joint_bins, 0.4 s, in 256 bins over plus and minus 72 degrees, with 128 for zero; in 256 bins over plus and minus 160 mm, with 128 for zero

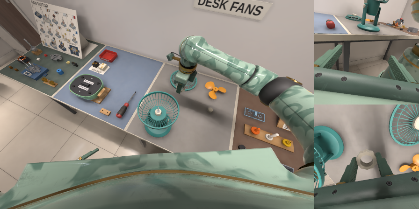R joints 60 30 -65 98 104 -123 -136, 459 -141 163, 1 1 -100, 84 -54 0, 43. L joints -37 26 4 80 162 -87 63, 162 256 10, 54 -84 -7, -84 -54 -4, 110. Torso joints 404. Base. Camera 110 -4 623, 49 -3 -87, -6 -100 0

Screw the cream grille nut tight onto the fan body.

148 124 116 148 154 118 152 76 128 128 128 128 128 128 128 255 128 128 128 128
